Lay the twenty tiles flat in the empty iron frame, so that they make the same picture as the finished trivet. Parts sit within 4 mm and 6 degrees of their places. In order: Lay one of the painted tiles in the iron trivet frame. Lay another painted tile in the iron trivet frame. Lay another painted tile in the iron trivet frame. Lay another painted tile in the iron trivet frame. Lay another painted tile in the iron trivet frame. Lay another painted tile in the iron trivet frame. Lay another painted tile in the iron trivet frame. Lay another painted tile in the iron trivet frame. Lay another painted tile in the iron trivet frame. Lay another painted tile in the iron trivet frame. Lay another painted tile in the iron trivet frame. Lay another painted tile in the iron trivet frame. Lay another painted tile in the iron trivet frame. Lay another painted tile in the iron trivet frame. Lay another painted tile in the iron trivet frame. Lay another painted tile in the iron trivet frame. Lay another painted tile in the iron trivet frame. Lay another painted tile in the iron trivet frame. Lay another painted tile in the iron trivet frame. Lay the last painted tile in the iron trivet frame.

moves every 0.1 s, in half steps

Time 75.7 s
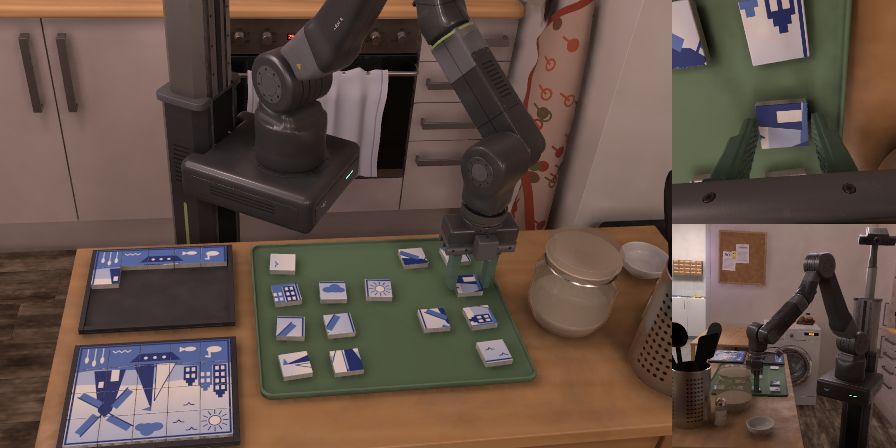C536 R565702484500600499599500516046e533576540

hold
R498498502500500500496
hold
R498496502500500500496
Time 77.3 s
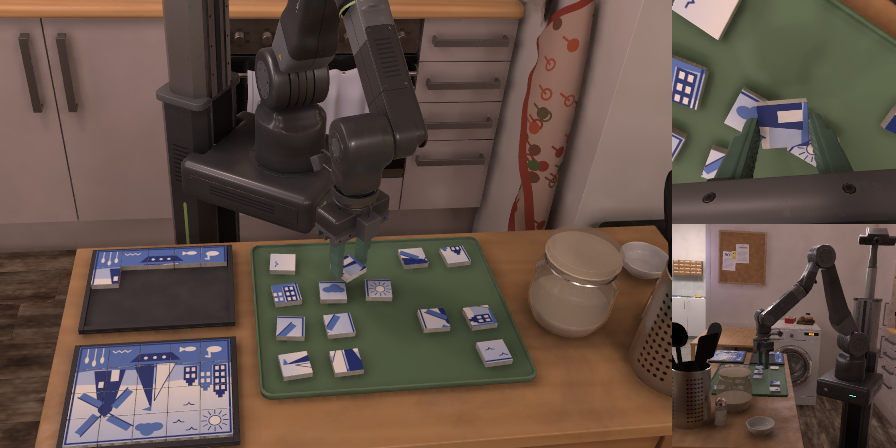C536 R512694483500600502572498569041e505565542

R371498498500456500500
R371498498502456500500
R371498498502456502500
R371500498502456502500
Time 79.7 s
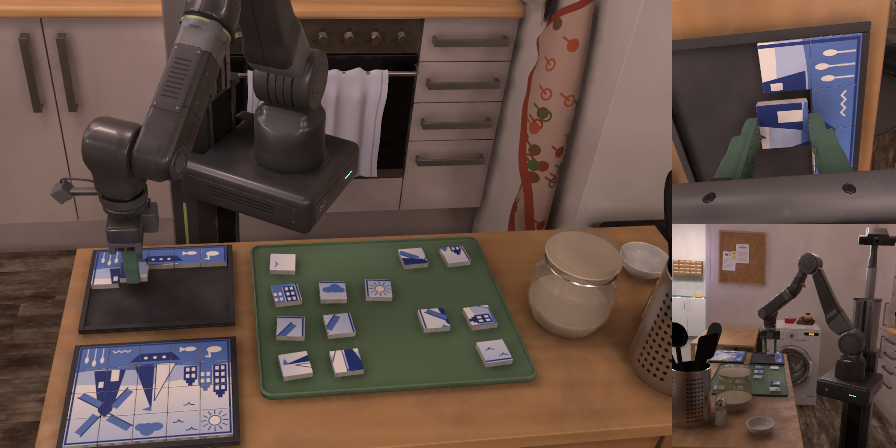C536 R431697480499600506486494599041e467572530

R499512504506500501500
R495514505508500501500
R495510507
R497506506
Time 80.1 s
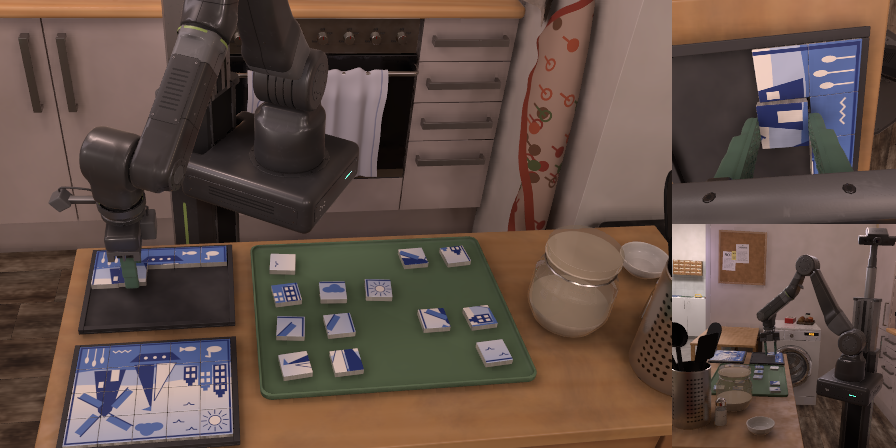C536 R430700480499599510486490599041e466574527

R497506504502500500513
hold
R500500502
hold
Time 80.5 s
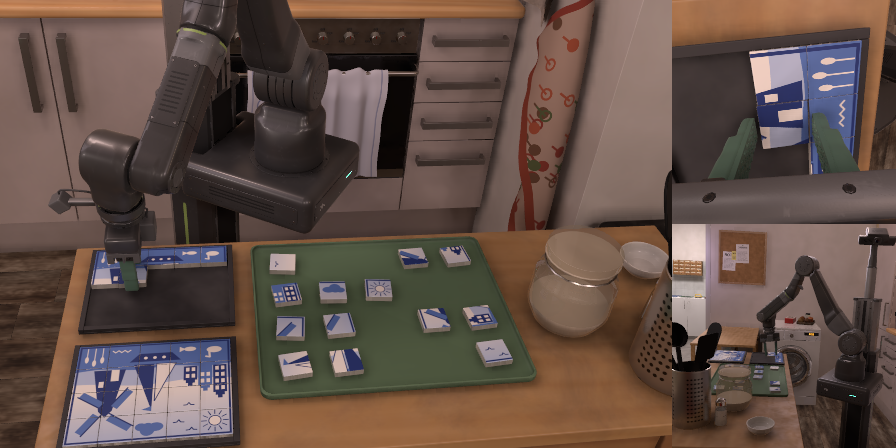C536 R430701481499599511486489598054e466575526

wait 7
R502500502
hold
hold
hold
R504486501
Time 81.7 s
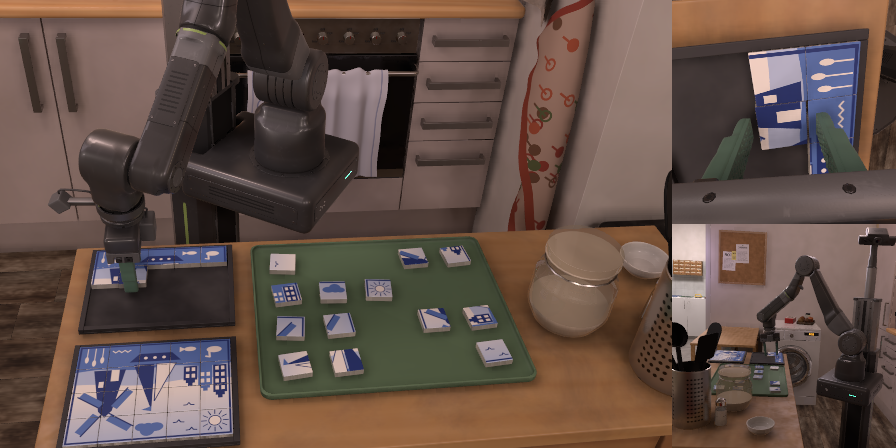C536 R430701481499599511486489598054e466575526

R510474497
R528474490498498502500
R548482479
R567488469498498500500
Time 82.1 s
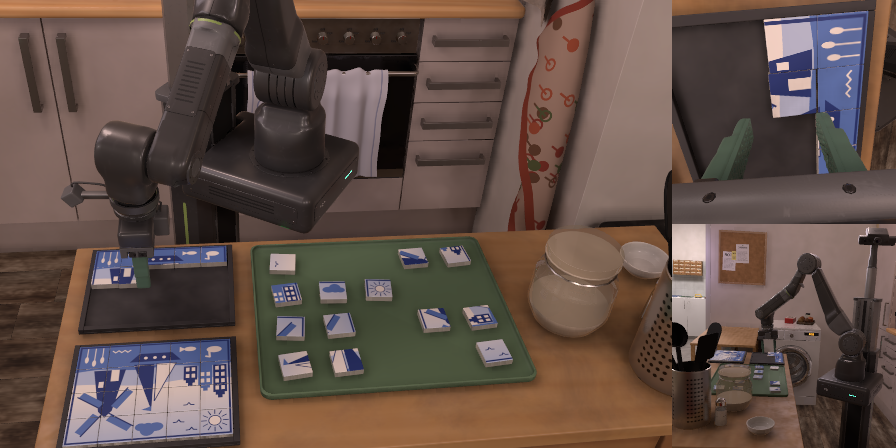C536 R437696477498599510485490598054e470572529

R582490461496498497500
R595490455496498499500
R602492452496498499500
R606494451496498499500
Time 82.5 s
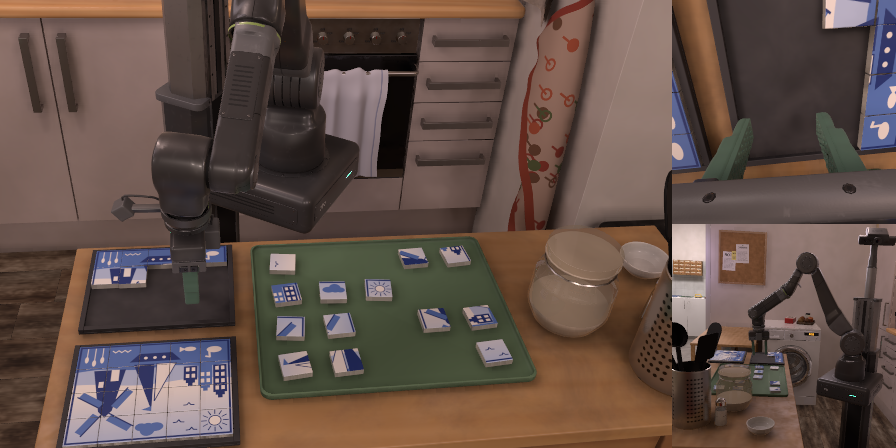C536 R458694467498600507484493598054e480572527

R604494452496498497500
R604496452496498497500
R604498450496498499500
R604498450494496499500
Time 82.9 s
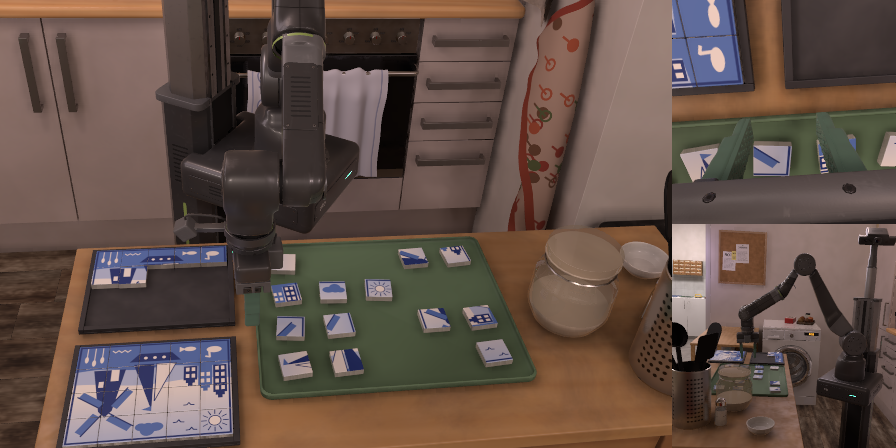C536 R481694456499600504482495598054e491574523

R604500452
R602502452496498497500
R600504452496498497500
R591504457494498499500
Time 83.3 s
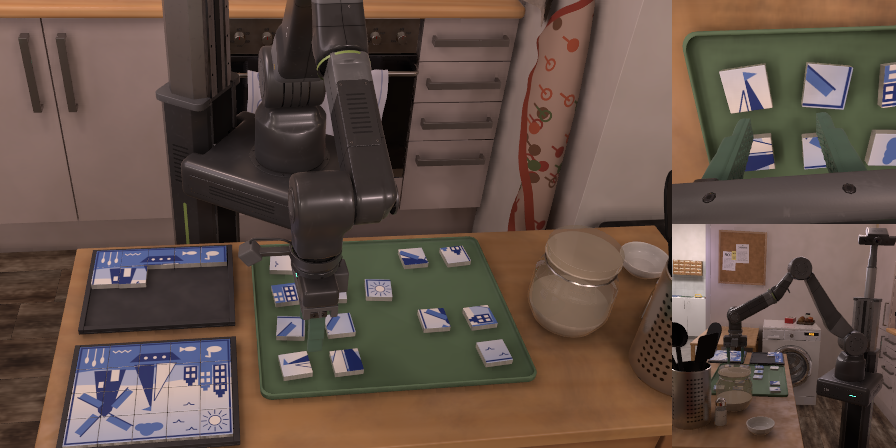C536 R506695444499600501480499598054e505580518

R578506465496498499500
R556508476
R535510485498498498500
R515506494
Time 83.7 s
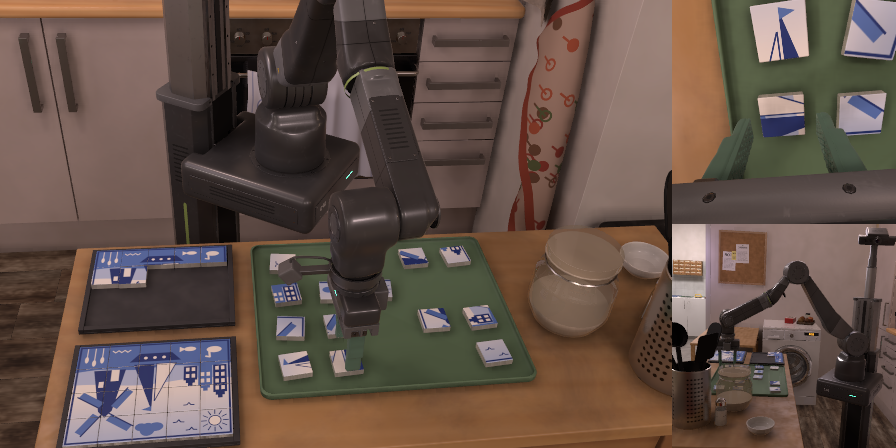C536 R515697440500600501479499598054e509584515

R504500501
hold
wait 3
R498498502
R495498503
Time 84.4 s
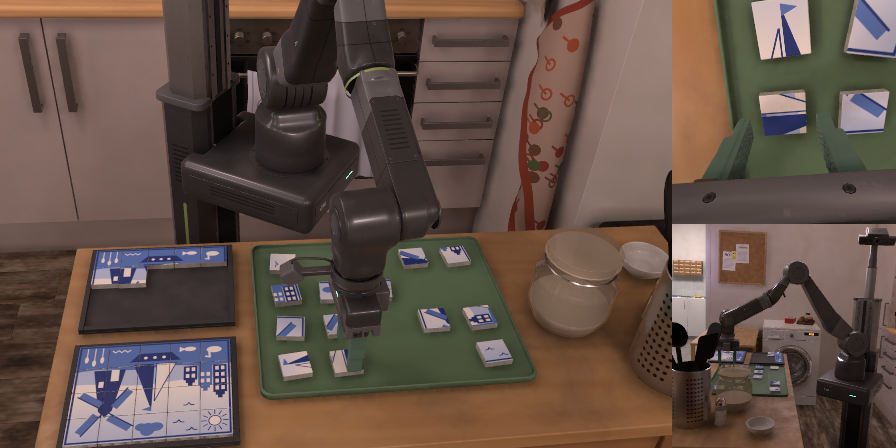C536 R515697440500600500479500598054e509584515

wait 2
R500498502
hold
R500504502
R498516502500502500500
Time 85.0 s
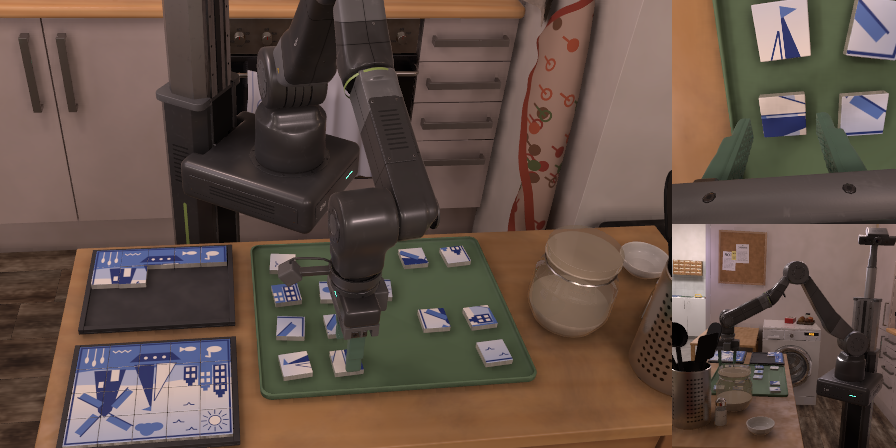C536 R515697440500600500479500598054e509584515

R498524502
R500520502
R500510502498500500496
hold
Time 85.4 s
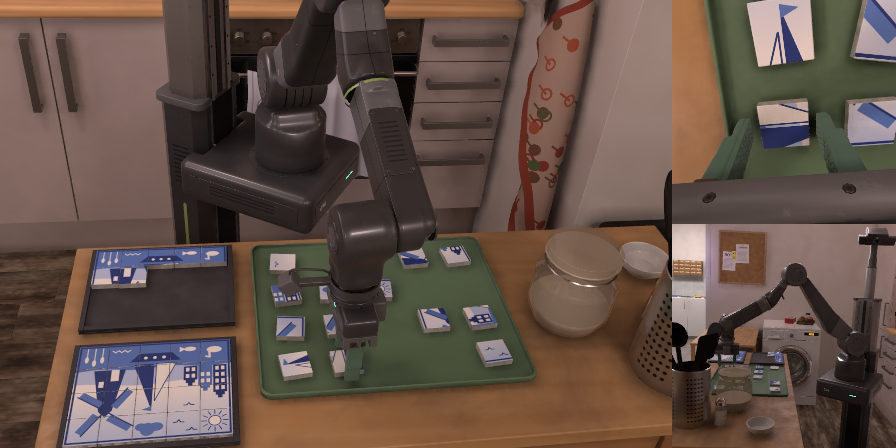C536 R515702440500600500480500598054e509586513

R499498504500500500496
R500498502500500500496
R500500502
hold
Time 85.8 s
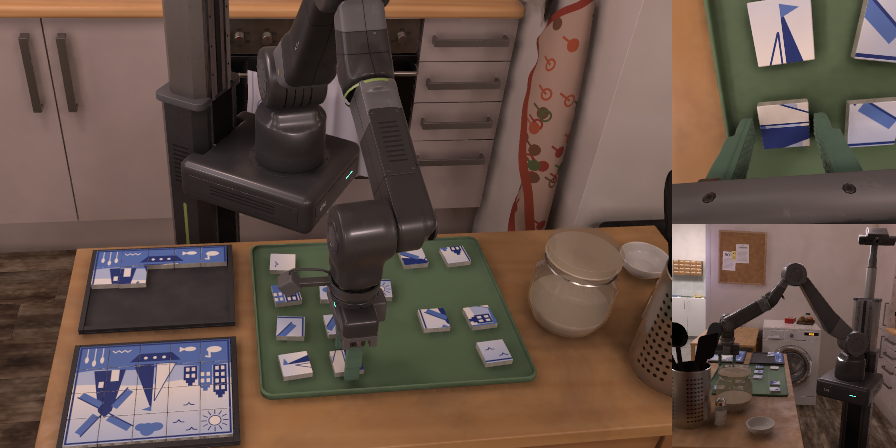C536 R515702440500600500480500598050e509586513

hold
R500498502500500500496
hold
R498498502500500500496
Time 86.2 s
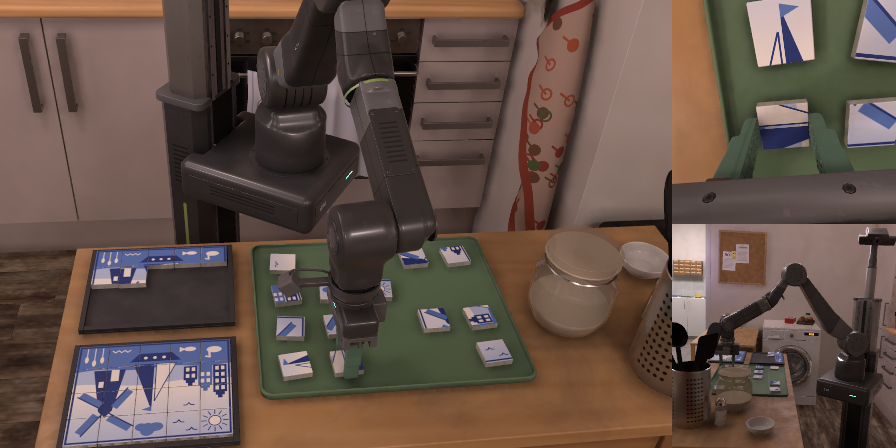C536 R515702440500600500480500598042e509586513

hold
R499498504500500500496
R499488504500500500505
R497472504
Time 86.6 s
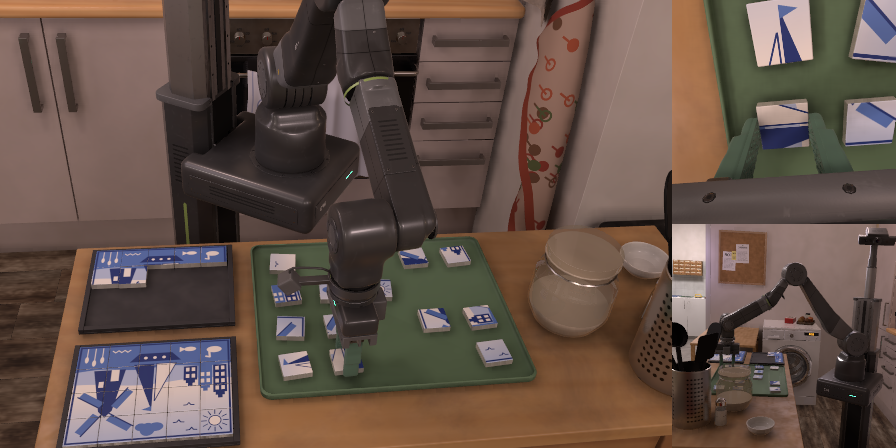C536 R515700440500600500480500598041e509585513

R487468508500510500500
R473476516500528500500
R460484525500548500500
R449488531500564500500
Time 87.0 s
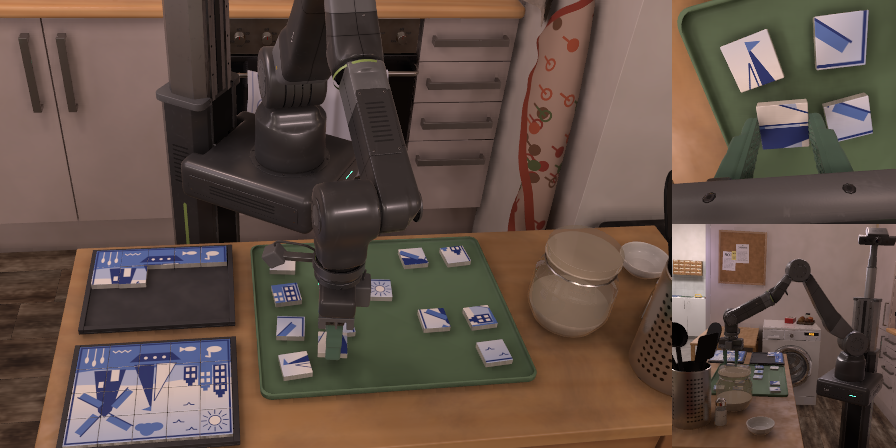C536 R508696444500600500507500600041e506581517

R440490536502576500500
R434490541502584502500
R429492542502588502500
R429494542502588502500
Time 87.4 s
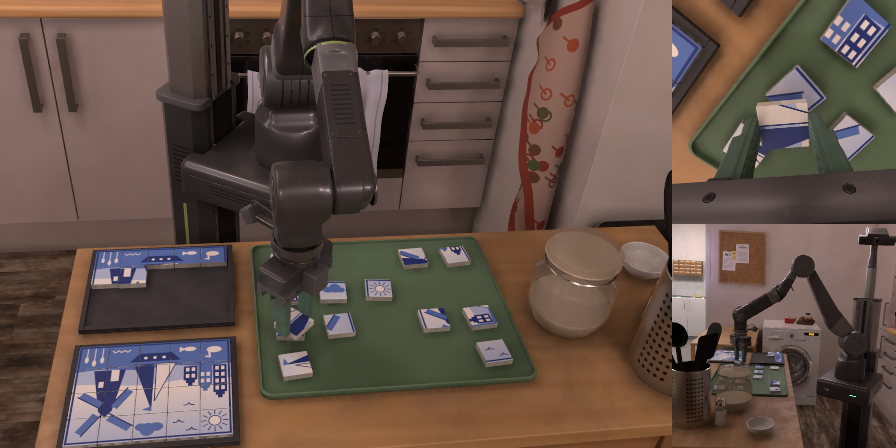C536 R493694452500600501565499576041e499576522

R429494542502588502500
R431494543502590502500
R431496543502590502500
R432498541502588502500
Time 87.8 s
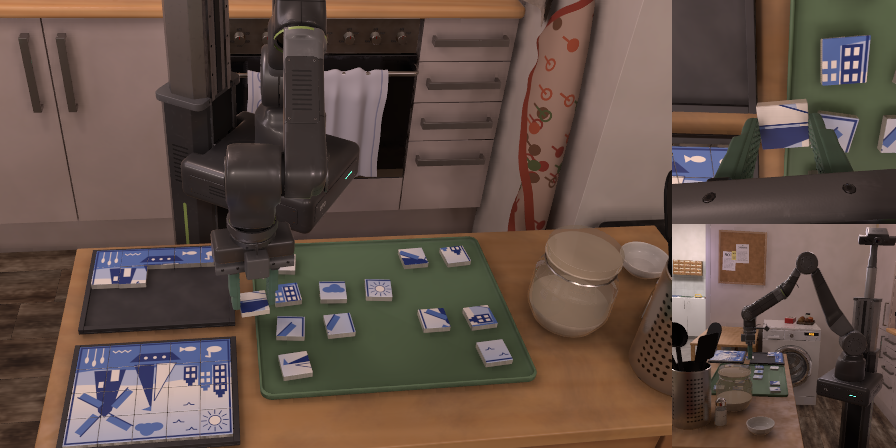C536 R478693461500600503598500517041e491572526

R432498541501588504500
R431500543501590504500
R429500542501590504500
R430502540501588504500
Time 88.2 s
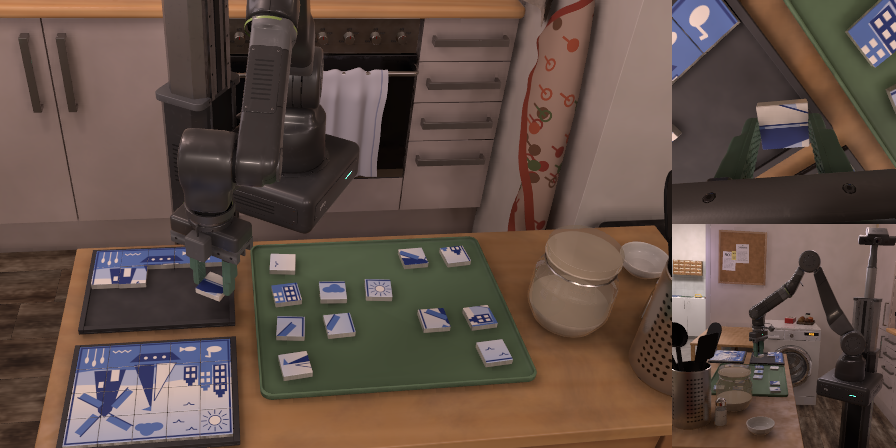C536 R462694469500600504587502451041e484570529

R432504541501588504500
R432504541499590504500
R436504539499584504500
R445506534501572504500
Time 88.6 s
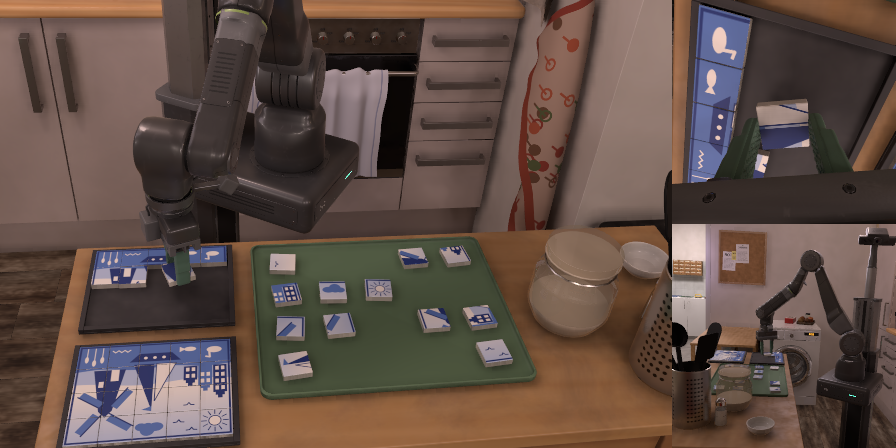C536 R447695478500600505540504408041e476569532

R458508528501556504500
R471510520501540504500
R482506512500524502500
hold
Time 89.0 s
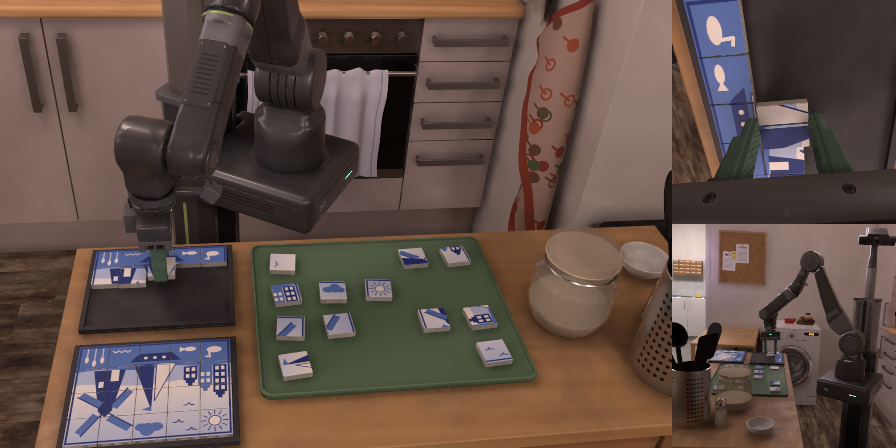C536 R441697481500600505514505401041e473570532

R500500502
hold
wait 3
R504500501
hold
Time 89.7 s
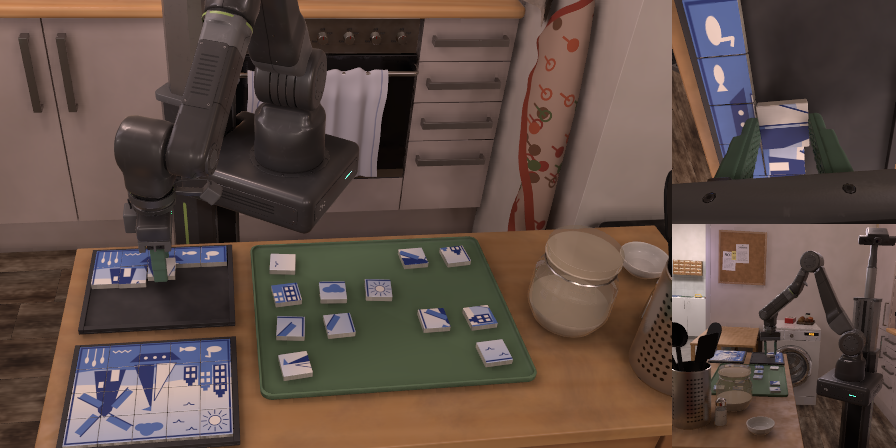C536 R441697481500600505514505401041e473570532

R504498501
hold
hold
R500506502504502501500
R497512506508500501500
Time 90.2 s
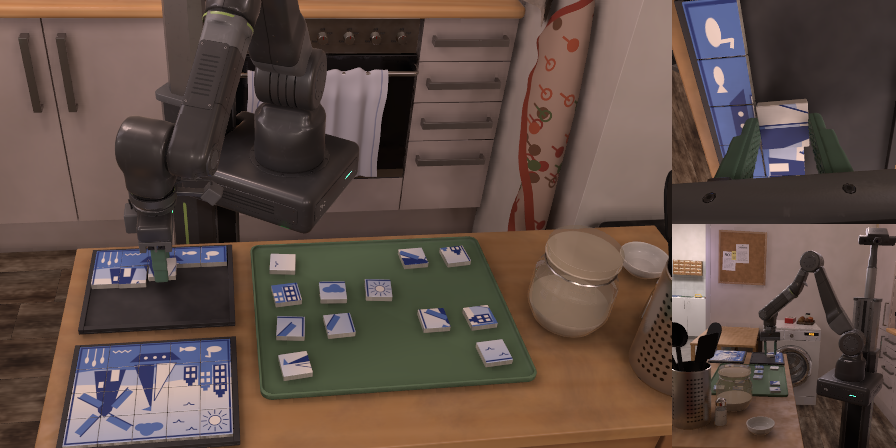C536 R441698481499600507514507401041e472571530

R495514505508500501500
R495510505
R497506506502500502500
R497506506502500502513
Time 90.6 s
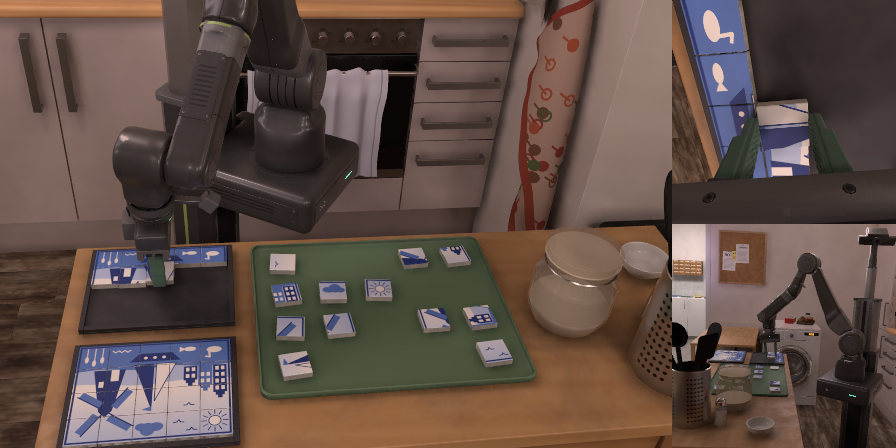C536 R440700482498599510514510401041e472572529

hold
hold
hold
hold
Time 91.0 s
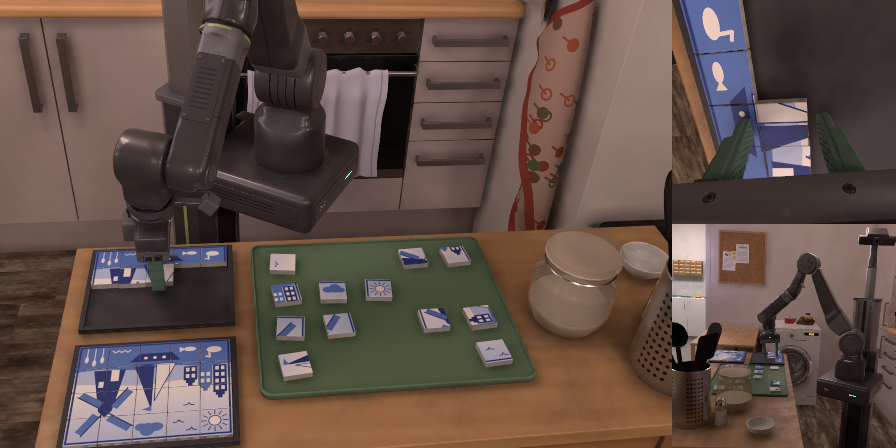C536 R440701482498599511513511401054e472572528

hold
R504486501
R510476499500498500500
R531476498498490498500
R555484496498480498500
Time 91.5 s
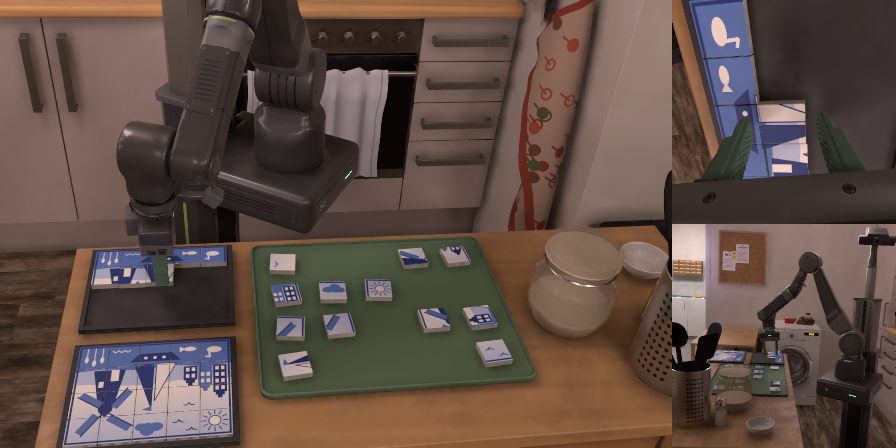C536 R443697482499599510517510402054e474570531

R580488491498470498500
R599490488499464496500
R613492486499458496500
R619492485499454496500
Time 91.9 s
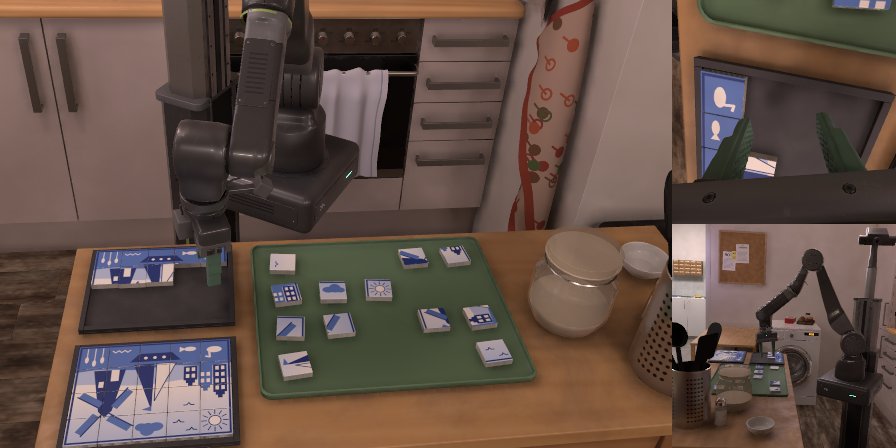C536 R463695479498600509542509410054e484568533

R623492485497454493500
R623494485497454493500
R621496485499454496500
R621498485499454496500
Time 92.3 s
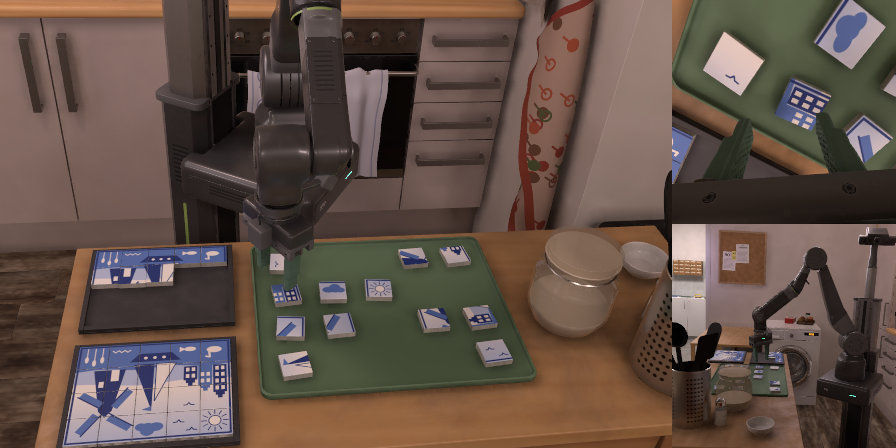C536 R490694476498600507571506430054e496567535

R623498485497454495500
R623498485497454495500
R621498485497454495500
R621500485497454495500
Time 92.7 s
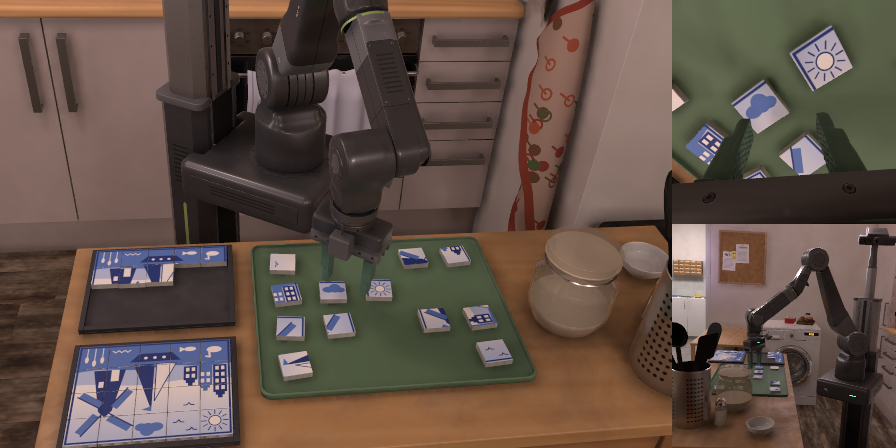C536 R518694472499600504591503460054e509569535

R621500485496454497500
R621502485498454498500
R621504485498454498500
R619504485496454497500
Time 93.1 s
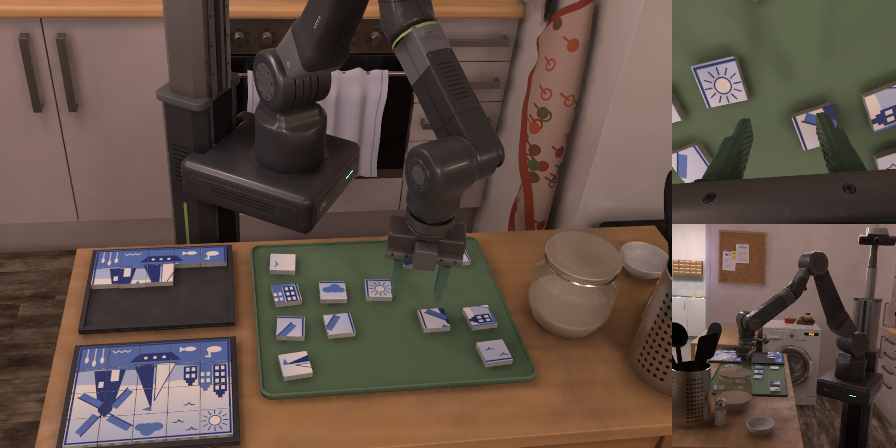C536 R545694469499600502600501494054e522575533

R607504489496460497500
R588506490498466498500
R564506493498474498500
R541508496498484498500
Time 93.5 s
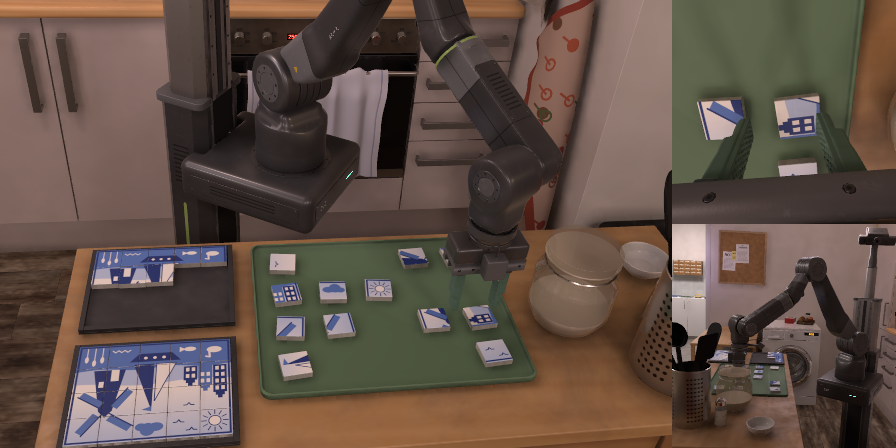C536 R565696466499600500598501521054e532580532

R520504499498492498500
hold
hold
hold
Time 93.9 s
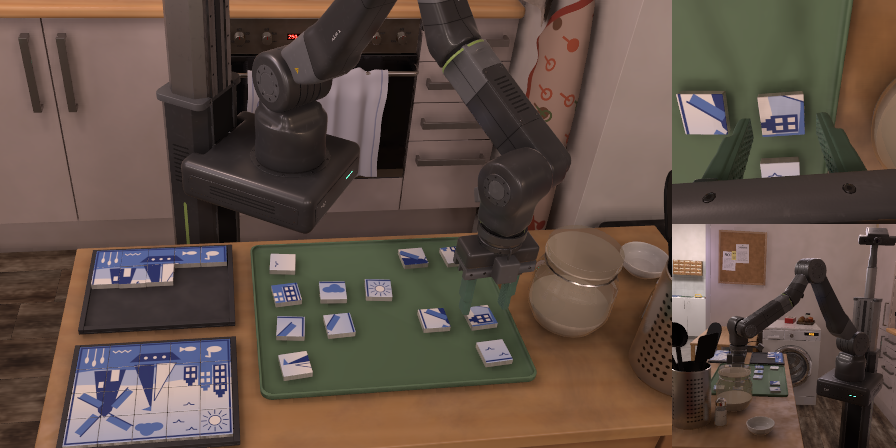C536 R568697466500600500597500524054e534581531

hold
hold
R497498504
R495498503
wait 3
R500510502
